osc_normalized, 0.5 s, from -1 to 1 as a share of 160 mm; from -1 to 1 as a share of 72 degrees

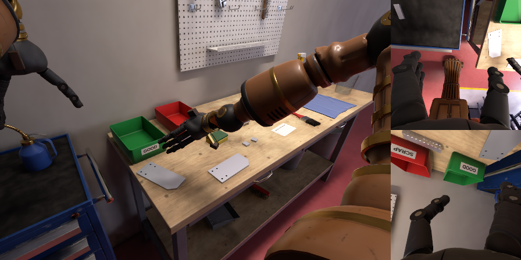R 648 -370 181, 85 16 -50, -33 90 -27, 92, tips 0 -22 144, 23 88 140, 0 88 140, -23 88 140. L 667 -13 350, 0 0 -100, 0 -100 0, 126, tips 0 76 145, 23 -74 147, 0 -74 147, -23 -74 147. Camera 123 -53 545, 69 -51 -52, -59 -81 0

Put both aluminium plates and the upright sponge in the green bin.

[-0.249, -0.296, -0.283, 0.207, 0.125, -0.432, -0.46, 0.000, 0.000, 0.000, 0.000, 0.000, 0.000, 0.000, 0.000, 0.000, 0.000, 0.000, 0.000, 0.000, 0.000, 0.000, 0.000, 0.000, 0.000, -1.00, 0.000, 0.000, 0.000, 0.000, 0.000, 0.000, 0.000, 0.000, 0.000, 0.000, 0.000, 0.000]
